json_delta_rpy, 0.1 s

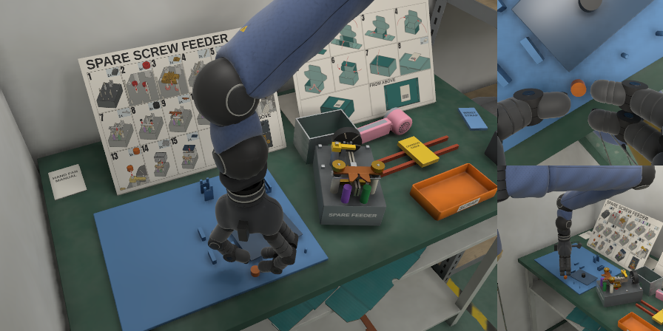R 596 -139 47, -7 -5 -100, -82 -56 9, 17, tips 0 -20 158, 15 19 160, -15 19 160. Base. Camera 268 198 734, 52 -51 -69, -69 -72 0

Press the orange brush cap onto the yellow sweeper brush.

{"arm": {"position": {"x": 0.9, "y": 0.6, "z": -4.0}}}
